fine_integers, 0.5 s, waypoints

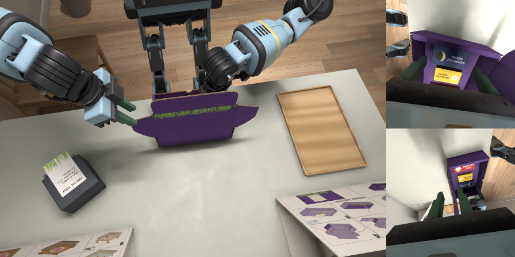R 503 -159 232, 0 42 -91, -100 1 0, 30. L 429 68 66, 0 -2 -100, 100 -2 0, 101. Base. Camera 820 -48 784, -42 5 -91, 16 99 -2
50261,-15908,23178,-19651,19930,4431,2985,42864,6813,6566,22386,21862,-187,10066,0,0,0

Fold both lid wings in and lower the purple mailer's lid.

50311,-15828,23102,-19656,19942,4444,2985,43108,11897,16235,18630,23691,-1716,10066,-8,-3,2
